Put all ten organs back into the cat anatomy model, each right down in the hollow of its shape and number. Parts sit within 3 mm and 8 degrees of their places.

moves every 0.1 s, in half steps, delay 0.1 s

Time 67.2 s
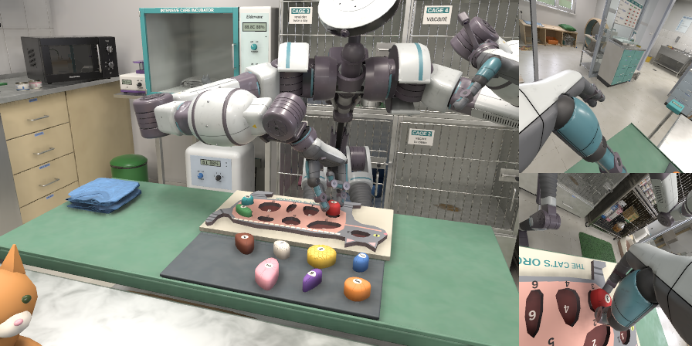C520 R542608491517595474585499553014t521533653i523582654m509555579e423566551 L622545473452567443427505568119t521513652i530370654m506370654e721572544

R500508500
R500510500
R500510500
R500508500
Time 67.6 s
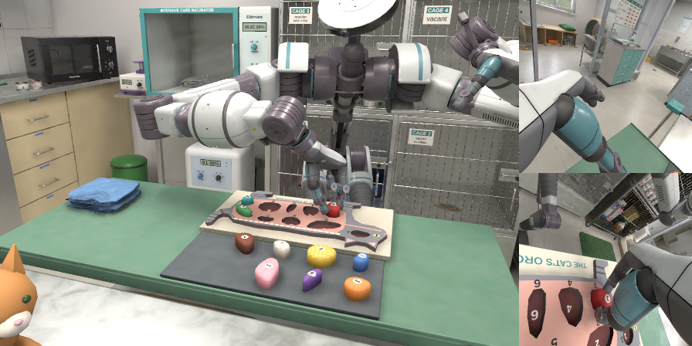C520 R542610491517595474585499553014t521533653i523582654m509555579e423567552 L622545473452567443427505568119t521513652i530370654m506370654e721572544

R500506500
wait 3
Rt500504499i500496499
R500498500t500499500i500499500
Ri500501500
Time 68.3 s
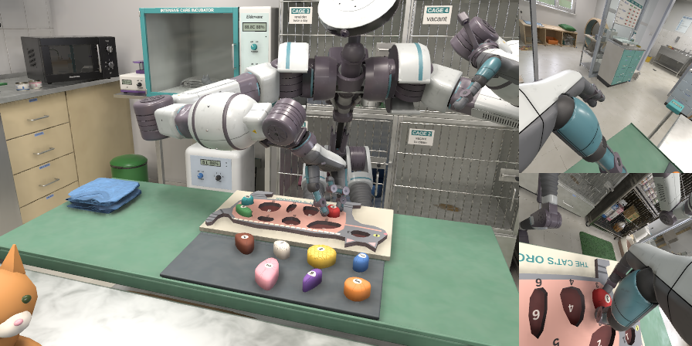C520 R542611491517595474585499553015t521533653i523582654m509555579e423568552 L622545473452567443427505568119t521513652i530370654m506370654e721572544

hold
Rt500499500i500501500
R500498500i500501500
R500486500t500495500i499505500m500500501e497488500
